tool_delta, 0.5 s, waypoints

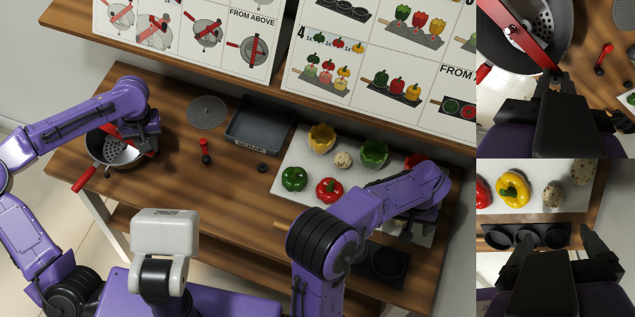R 329 1160 478, 0 100 0, 97 0 -22, 94. L -277 1146 699, 0 100 0, 99 0 15, 25. Base. Camera 1268, -4 87 50, 100 4 0

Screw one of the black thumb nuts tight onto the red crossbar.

R500500500 L500500500500500582475 B500500500
